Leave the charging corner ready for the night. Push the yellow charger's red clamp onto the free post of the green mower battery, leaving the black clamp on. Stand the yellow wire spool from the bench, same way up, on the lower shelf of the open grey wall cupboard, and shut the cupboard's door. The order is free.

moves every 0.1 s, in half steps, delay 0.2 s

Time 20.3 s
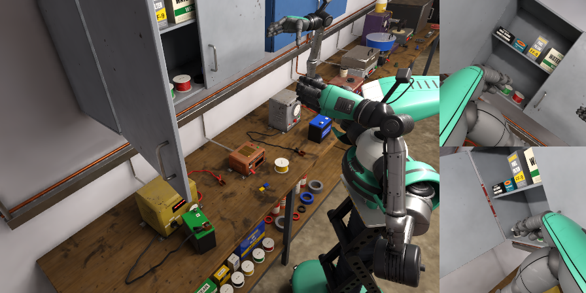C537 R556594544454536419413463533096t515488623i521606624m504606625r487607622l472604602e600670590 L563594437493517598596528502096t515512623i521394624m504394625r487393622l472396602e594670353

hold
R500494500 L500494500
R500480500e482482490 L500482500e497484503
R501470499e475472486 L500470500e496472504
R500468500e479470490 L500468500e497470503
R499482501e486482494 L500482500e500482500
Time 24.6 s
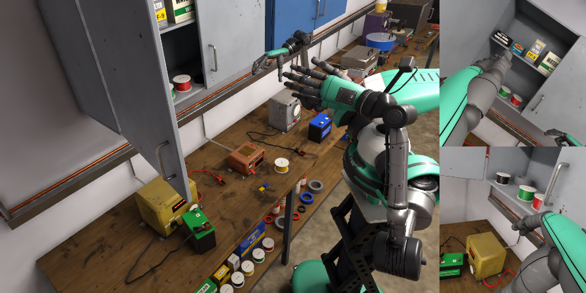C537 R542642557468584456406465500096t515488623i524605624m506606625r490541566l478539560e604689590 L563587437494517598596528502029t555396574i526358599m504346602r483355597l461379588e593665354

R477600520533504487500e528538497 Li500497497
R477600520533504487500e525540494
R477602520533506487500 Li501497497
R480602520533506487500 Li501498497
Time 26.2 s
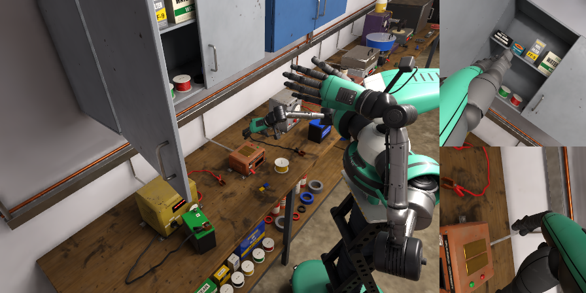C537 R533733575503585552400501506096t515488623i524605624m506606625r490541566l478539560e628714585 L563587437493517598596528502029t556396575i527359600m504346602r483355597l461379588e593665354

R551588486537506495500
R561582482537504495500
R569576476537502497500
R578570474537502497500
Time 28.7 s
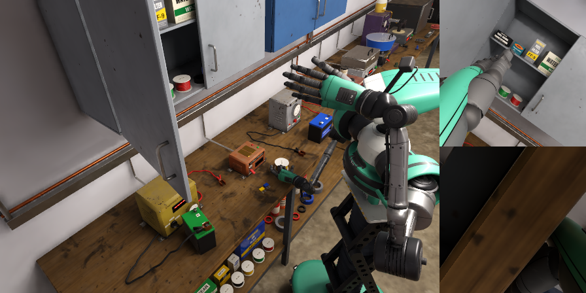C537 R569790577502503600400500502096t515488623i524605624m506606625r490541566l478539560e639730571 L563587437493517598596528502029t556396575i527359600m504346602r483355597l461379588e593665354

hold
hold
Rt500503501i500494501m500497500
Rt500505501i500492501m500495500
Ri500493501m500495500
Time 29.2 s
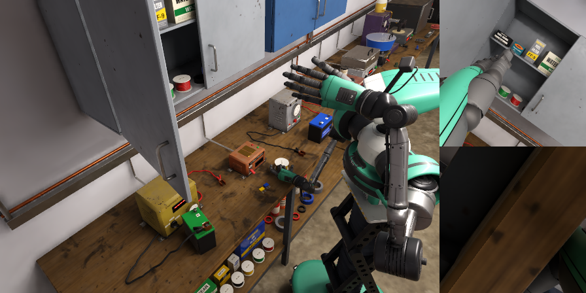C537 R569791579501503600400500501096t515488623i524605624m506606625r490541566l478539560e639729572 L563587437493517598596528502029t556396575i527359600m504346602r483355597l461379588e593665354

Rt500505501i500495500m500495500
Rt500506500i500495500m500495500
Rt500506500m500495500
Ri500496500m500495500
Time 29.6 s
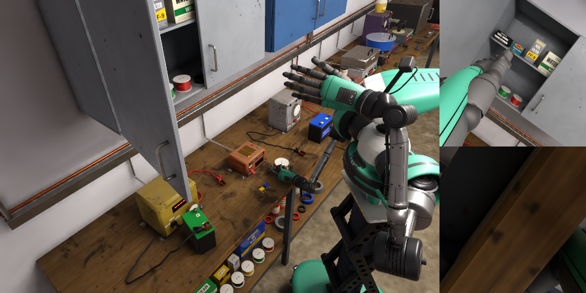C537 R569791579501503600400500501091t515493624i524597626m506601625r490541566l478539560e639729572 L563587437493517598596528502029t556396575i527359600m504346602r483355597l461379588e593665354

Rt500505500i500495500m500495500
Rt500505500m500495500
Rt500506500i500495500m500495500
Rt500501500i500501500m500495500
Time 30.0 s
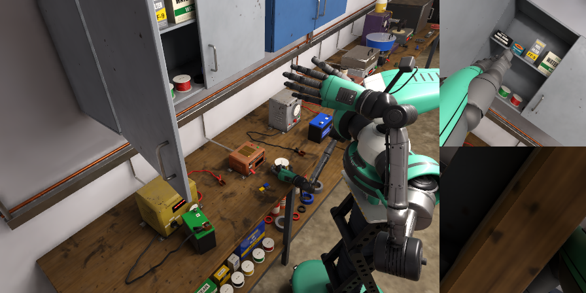C537 R569790579501503600400500501078t515500624i524591625m506595625r490541566l478539560e639729572 L563587437493517598596528502029t556396575i527359600m504346602r483355597l461379588e593665354

Ri500501500m500495500
Rt500506501i500498500m500498500
Rt500517500i499492500m500494499r500500498l500500498
Rt501527499i499487500m500489499r500500497l501500497
Rt501530498i499486500m500487499
R500496500i499485500r500500497l501501497 L499500499
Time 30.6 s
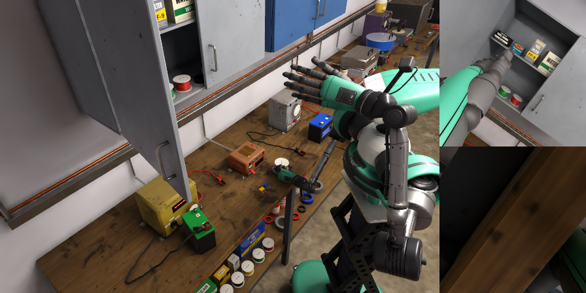C537 R569790579501503600400500501073t515502624i524590625m506590625r490541566l478539559e639729572 L563587437493517598596528502029t556396575i527359600m504346602r483355597l461379588e593665354

R497474500m500486499r500500497 L490504496497500497500
R496448499m500486498l500500498 L483510491494498494500
R489422494r500500497l500500498 L473514487492498491500
R480404491500500500500e490460541 L465518481490498490500
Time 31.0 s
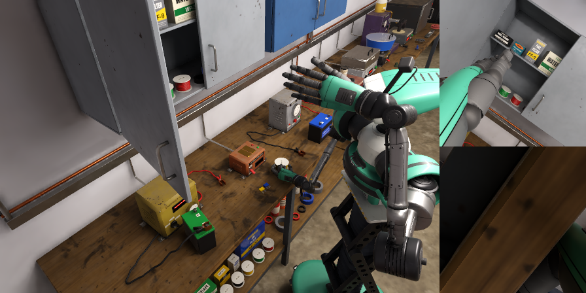C537 R569788579501503600400500501071t516504625i524589625m506589626r490540562l479540556e639728573 L562588437494518598596527501029t556396575i527359600m504346602r483355597l461379588e593665354

R469398486500498500500r500501497l500501498 L458522477487496487500
R459400481 L452526474486496486500
R451406476500498500500 L449528474489496486500
R442414473r500501498l500501498 L451528473489496486500
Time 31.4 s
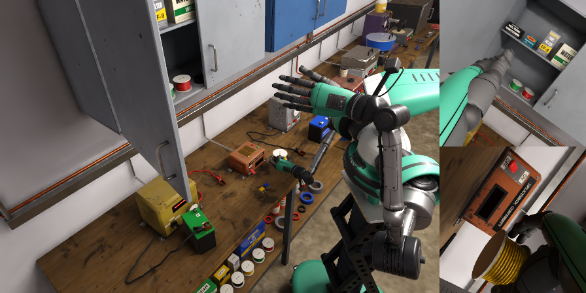C537 R565770577500504600400500500071t516503625i524589625m506589626r490541559l479540553e637720581 L555592433493525596598520502029t556396575i527359600m505346602r483355597l461379588e592664355

R434420467501496501500 L452528471489496486500
R428426464 L453528473490498487500
R424432463501496501500r499501499 L453530473492498489500
R421436463501494499500e445522473 L452530471493498490500
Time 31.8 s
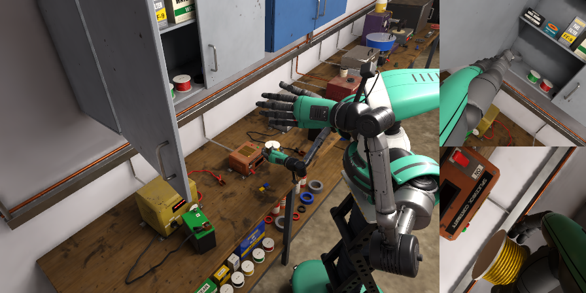C537 R552751571499504600400500499071t516503625i524589625m506589625r490542557l478542551e631720581 L544599427494534594600509503029t556396575i527359600m505346602r483355597l461379588e591664355

R422436461501492499500e442518473 L453530470493498490500
R427434460500490500500e444514471 L453532470494498491500
R431434459499488501500e445512473 L455534469497498491500
R434428459501486501500e446506474 L456530467497500491500
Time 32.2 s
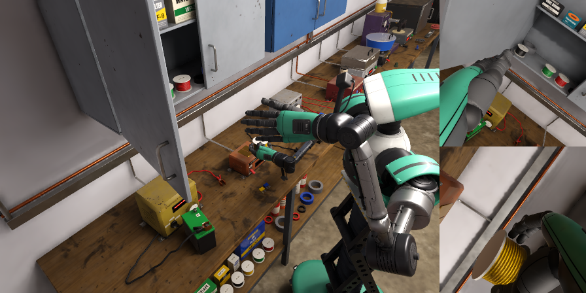C537 R535736563495504600400501495071t516503625i524589625m506589625r490543556l478542551e620725575 L534605421497540592600501503029t556396575i527359600m505346602r483355597l461379588e590664356

R438424457501484501500e446500477 L459532467499500493500
R441422457500482500500 L459532467500500494500
R444422457500480500500 L458534466503500494500
R446418457500478500500 L459534464504500496500
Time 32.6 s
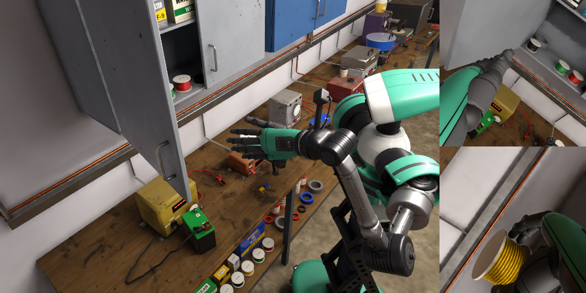C537 R520721553486504599401500486071t516503625i524589625m506589625r490543556l478542551e608727569 L524613414499542591600495503029t556396575i527359600m505346602r483355597l461379588e589666357

R449416457500478500500 L462534464507500499500
R452416457499476501500 L463534463510500499500
R455414457499474501500 L462536462510502499500
R456412459501474501500 L463536460511502500500
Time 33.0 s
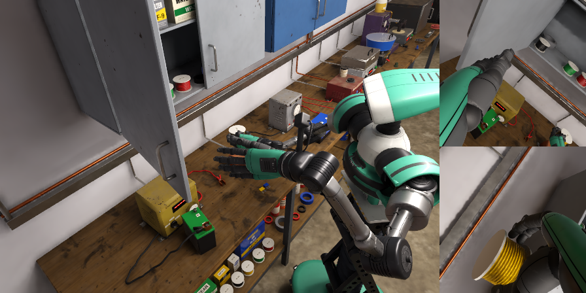C537 R507704544471504596404501471071t516503625i524589625m506589625r490543556l478542551e597725564 L515620407501539592600492502029t556396575i527359600m505346602r483355597l461379588e589670357

R458412460501472501500e455466488 L465538462516502502500
R459412459500472500500e455464488 L465538462517504503500
R459410459500472500500e455462486 L463538463517504503500
R458412460500472500500t499529497i499486500 L462538464516502502500
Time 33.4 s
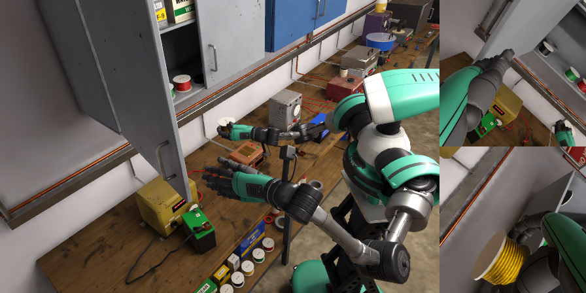C537 R496685534454504588411500454071t516503625i524589625m506589625r490543556l478542551e586720560 L507628399502530595600492500029t556396575i527359600m505346602r483355597l461379588e588675357

R454412464499472501500 L459540470516502502500
R449414466499472501500 L456540476517504503500
R444416471500472500500 L451538484517504503500
R439418476500474500500 L449534494516502502500
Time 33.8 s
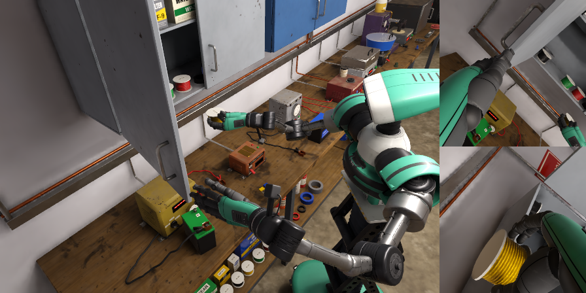C537 R486666525437504577423500437071t516504625i524589625m507589625r490543556l478542551e576711556 L498636391505518598600494496029t556396575i527359600m505346602r483355597l461379588e586679359

R431422481499476501500 L449528505513502501500
R425428487499478501500 L453524515510502501500
R419436495500480500500 L462516524507500501500
R417444504500484500500 L467510527
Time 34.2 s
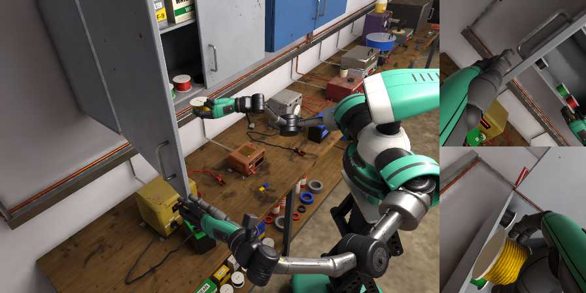C537 R472648519424504564435500424071t515504625i524589625m507589625r490543556l478542551e567699550 L487643389507507600600496493029t556396575i527359600m505346602r483355597l461379588e579679366

R422458509499488501500 L474504525
R431472512499492501500 L480500523501500499500
R446486514 L487498518
R463494514 L493500513
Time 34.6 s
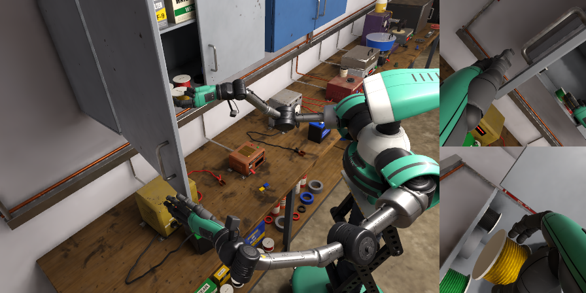C537 R454636518417504556444500417071t515504625i524589625m507589625r490543556l478542551e561685544 L480646395508503600600497492029t556396575i527359600m505346602r483355597l461379588e574676372

R482498507 L497498506
L501498501
hold
hold
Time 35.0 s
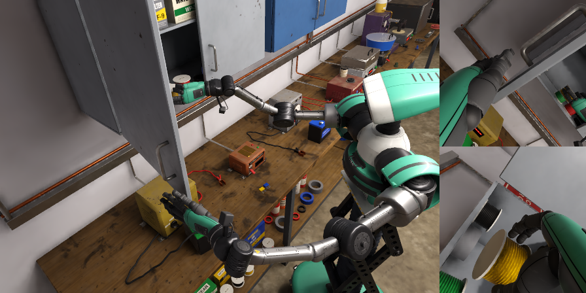C537 R445634521416504554446500416071t515504625i524589625m507589625r490543556l478542551e560679541 L477646398508503600600496492029t556396575i527359600m505346602r483355597l461379588e573674375

R501500501
hold
hold
L503498500
Rt501528497
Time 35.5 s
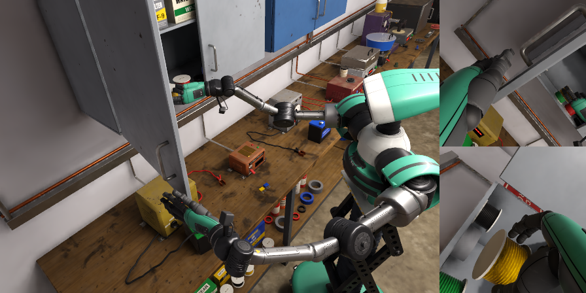C537 R445634521416504554446500416071t515504625i524589625m507589625r490543556l478542551e560679541 L478646398508503600600496492029t556396575i527359600m505346602r483355597l461379588e573675375

hold
hold
R483506506503500503500
R462516510506500506500
R448522512504502507500
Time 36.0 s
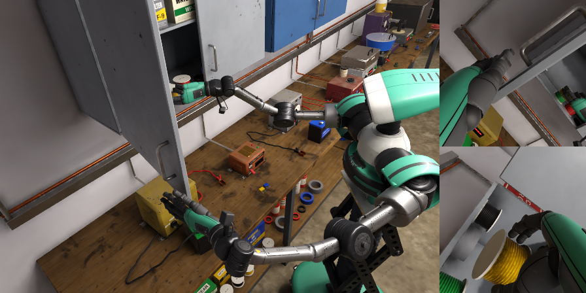C537 R445634521416504554446500416071t516504624i524589625m507589625r490543556l478542551e560679541 L478646398508503600600496492029t556396575i527359600m505346602r483355597l461379588e573675374

R445524512504502507500
R443524511504500507500
R448522510504500507500 L501498499
R460516508
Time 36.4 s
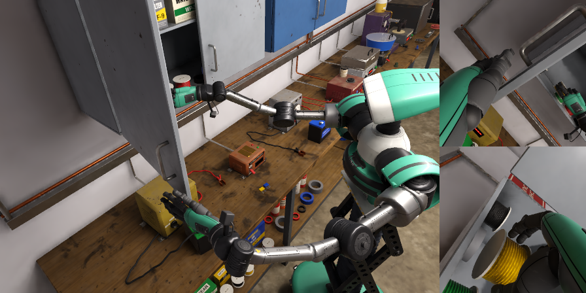C537 R435638524417499555445500417071t516504624i524589625m507589625r490543556l478542551e559676537 L478646398508503600600496492029t556396575i527359600m505346602r483355597l461379588e573675374

R475512506
R489504503
hold
hold
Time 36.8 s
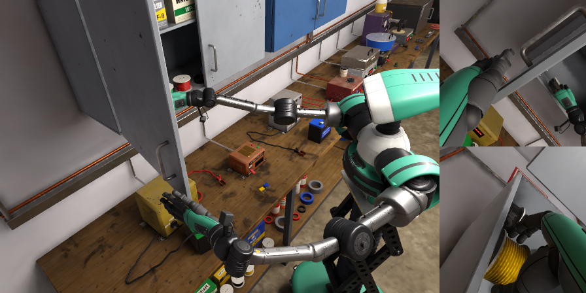C537 R425643526417496555445500417071t516504624i524589625m507589625r490543556l478542551e558667529 L477646398508503600600496492029t556396575i527359600m505346602r483355597l461379588e573674375

hold
hold
hold
hold
R504496499t499528498i499485500m499487498
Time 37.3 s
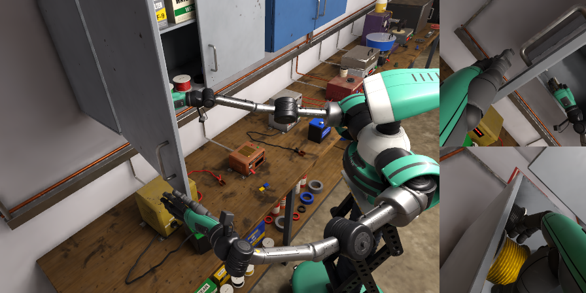C537 R425643526417496555445500417071t516504624i524589625m507589625r490543556l478542551e558666528 L478646398508503600600496492029t556396575i527359600m505346602r483355597l461379588e573674375

hold
R503498500
hold
hold
R501500499
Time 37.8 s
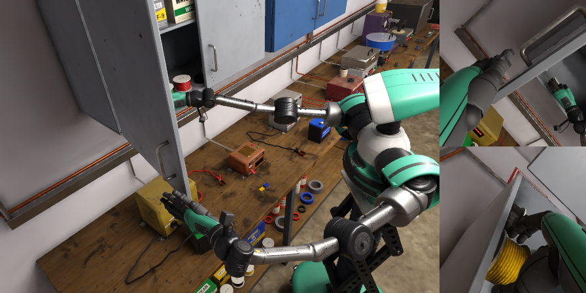C537 R425643526417496555445500417071t516504625i524589626m506589625r490543556l478542551e558667528 L478646398508503600600496492029t556396575i527359600m505346602r483355597l461379588e573674375

R503502500
R503506500
R501506501
R501506501
R501508501
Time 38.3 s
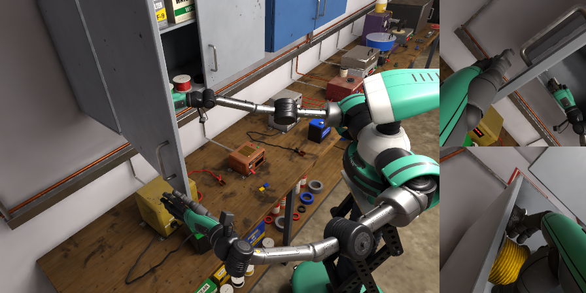C537 R425644526417496555445500417071t515504625i524589626m506589625r490543556l478542551e558668529 L478646398508503600600496492029t556396575i527359600m505346602r483355597l461379588e573674375

R500508500
R501510499
R500498500
R499496501
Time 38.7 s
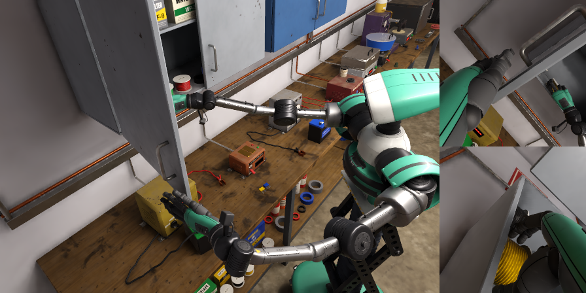C537 R425645526417495555445500417070t514504625i524589626m506589625r490543556l478542551e558669529 L478646398508503600600496492029t556396575i527359600m505346602r483355597l461379588e573674375

hold
hold
hold
Rt502528497
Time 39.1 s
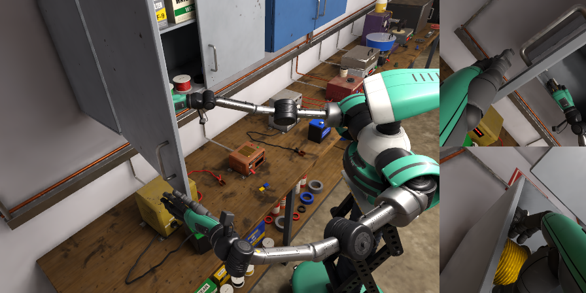C537 R425645526417495555445500417070t514504625i524589626m506589625r490543556l478542551e558669529 L478646398508503600600496492029t556396575i527359600m505346602r483355597l461379588e573674375

Rt501517499i500491500m500492499
Rt500503500i500498500m500499500
Rt499499500i500501500m500501500
Rt499499500i500502500m500502500
Rt499499500i500502500m500502500
Rt500498500i500503500m500503500
Rt500497500i500503500m500503500
Rt500498500m500503500r500499502l500499501
Rr500499504l500498504
Rl501497504
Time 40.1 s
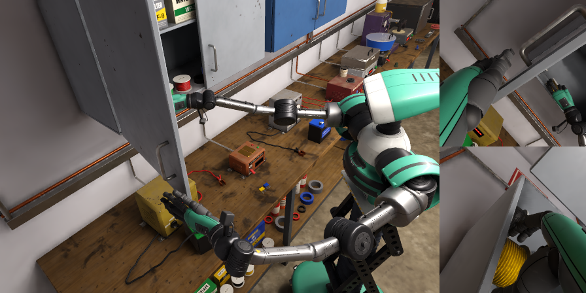C537 R425645526417495555445500417079t515499624i524593626m506593625r490543556l478542551e558669529 L478646398508503600600496492029t556396575i527359600m505346602r483355597l461379588e573674375

R507500496i499501500r500499506l501499505
R521496487
R540492480500500497500t501500500r500499505l500500503
R557492475499502496500r500500502
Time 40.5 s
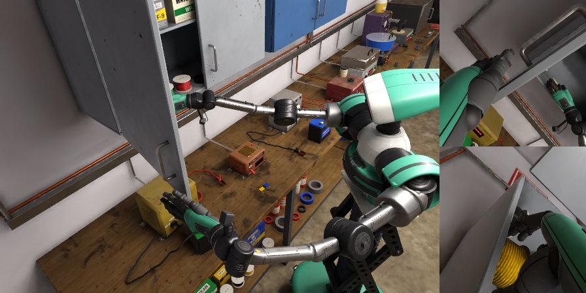C537 R425645525417496555445500417081t514498624i524594626m506595625r490541561l478539555e558670530 L478646398508503600600496492029t556396575i527359600m505346602r483355597l461379588e573674375

R574492472494504494500r500500502l500500502
R589492474492506489500
R595492479490506484500
R586494488489506483500l501500501
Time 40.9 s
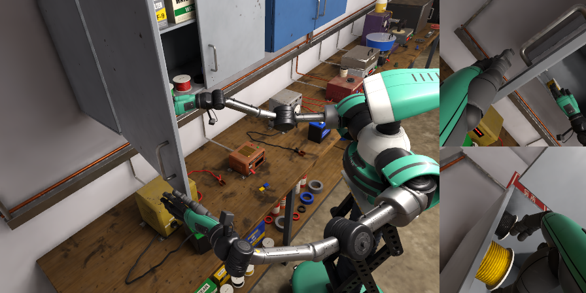C537 R437644520417499556444500417082t515498624i523595626m506595625r490540565l478539558e559682537 L478646398508503600600496492029t556396575i527359600m505346602r483355597l461379588e573674375

R569498493487508484500
R550500496490506487500
R530500499494504491500
R514500500
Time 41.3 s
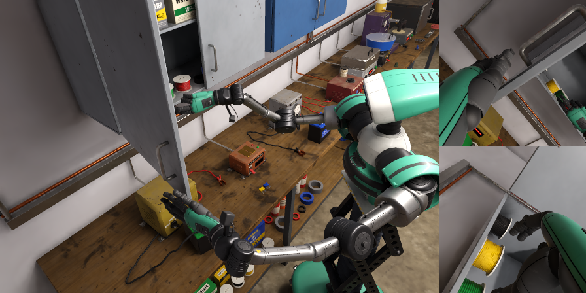C537 R456643517420512559440500420082t515498624i523595626m506595625r490540566l479539559e561689542 L478646398508503600600497492029t556396575i527359600m505346602r483355597l461379588e573674375

hold
hold
R503516511496502493500t500502500i500499500m500498500 L520498514
R506536523489502486500t500508500i500493500m500493500 L541498533501498501500
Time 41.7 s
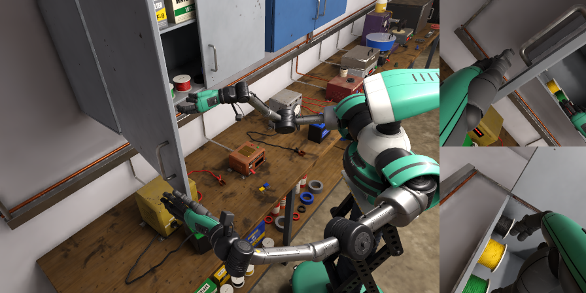C537 R460644517422517560439500421082t515498624i523595626m506595625r490540566l479539560e562689542 L478646398508503600600496492029t556396575i527359600m505346602r483355597l461379588e573674375

R510554533485502482500t500513500i500489500m500488500 L558500550501496501500
R514566540483502477500t500512500i500489500m500488500 L569500561501496501500
R515576544480504474500t500501500i501500500m500498500 L575500575501496504500
R518580547479504473500t500508500i500497500m500496500r500500499l500500499 L574500584501494504500
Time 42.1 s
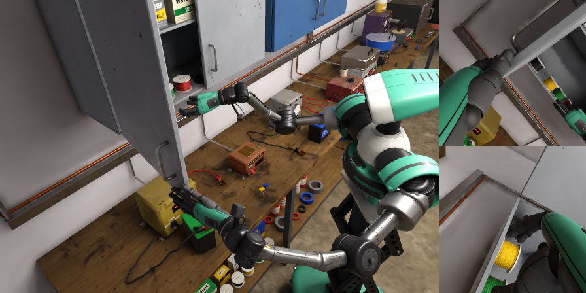C537 R461651521425528560438500421069t515505624i523589626m506588625r490540566l479539560e563692544 L485646404506502600600497494029t556396575i527358600m505346602r483355597l461379588e579687367

R518584544479504473500t500502500i500497500m500497500r500500501l500499500 L572500589503494503500
R520586540478506472500t500504500i500496500 L566500592504494504500
R524588535478508472500t500501500i500496500r500500501l500500501 L559502596504492504500
R525588531478508474500t500509499i500496500m500496499r500500499l500501499 L555502598503492503500i500497496
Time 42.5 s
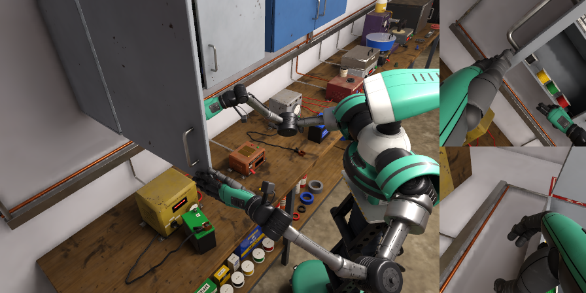C537 R465670530434550556436501423054t515514624i524583626m506582625r490540565l479539559e567698549 L500646421500501600600499500029t556396575i527359600m505347602r483355597l461379588e592698359

R527586530478508474500t499500500i500499500m500499500r500500499l500501500 L550502599503494503500
R527580530478508474500t500499500i500499500 L545500602503496503500
R525570531476508476500 L540502603503498503500i500497495
R524562533476510476500m500501500 L535502606503500503500e459522541
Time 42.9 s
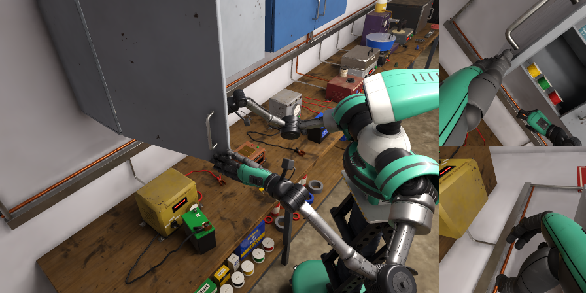C537 R471690537449571548432501427045t515518624i524579626m506578625r490540566l478539559e571706553 L512647442494499600600502506029t556396575i526359600m505347602r483355597l461379588e597698355

R521550535476510476500 L526502606503500503500i501497495
R518540535475510477500 L519504608503502503500i501497495
R517532534473510479500 L511504608503502503500i500499498
R515524535473510479500 L505504608503502503500i500498498
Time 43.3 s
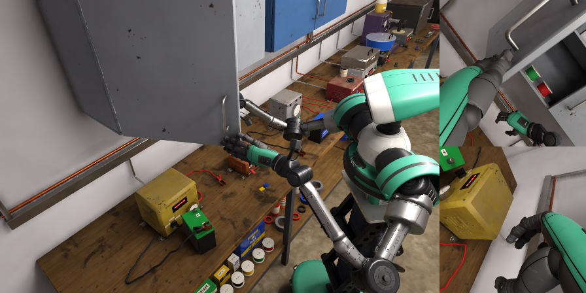C537 R477704544466586537427501431050t515515624i524579626m506579625r490540566l478540560e575710555 L520647464493496600600504507029t556396575i526358599m505346602r483355597l461379588e589701363

R515520538473510479500 L497502607501504504500i500497497l500501501
R514520540473510479500 L487502609503504503500l499498497
R514530540473510479500 L477504607504504504500i500498497
R513544538475510480500 L471504604i500500499
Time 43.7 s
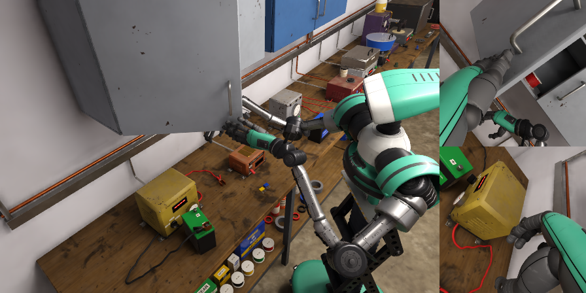C537 R481711551483596520422499437050t515514624i524579626m506579625r490540566l478540560e575709557 L521648488495494600600507505030t556396575i527357598m505346602r483355597l461379588e577707382

R510556530482508484500 L463504602503502503500i500501501
R507562518489506489500 L457502599504502504500l500498497
R504554510494502494500 L450504594503502503500
R501540504 L443504590503502503500
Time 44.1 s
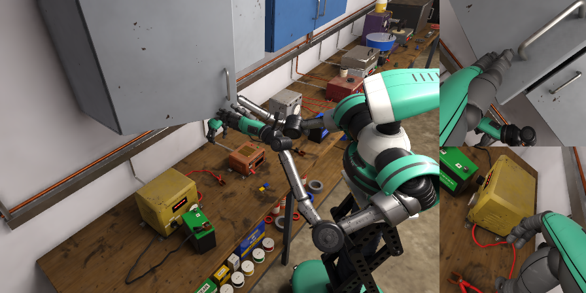C537 R484720558498600503418500443050t515514624i524579626m506579625r490540566l478540560e576708558 L515648511499492600600510502031t556396575i527356596m505346602r483355597l460379588e570706403

R500520500 L439504583504502501500e480438562
R501506499500502500500 L437504573504502501500e480420551
L437502559503502503500e487420552
R500498500 L443502551e497428559
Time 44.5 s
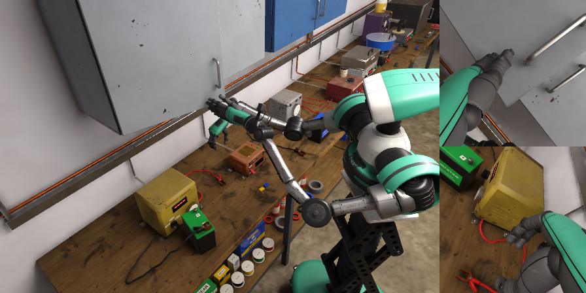C537 R485729559501600500418501443050t515514624i524579626m506579625r490540566l478540560e578711558 L504649532502489599599512499030t556396575i527356597m505346602r483355597l461380589e566697419

L450502541503500500500
L457502534503500500500
L466506525501500499500
L470498515501498499500
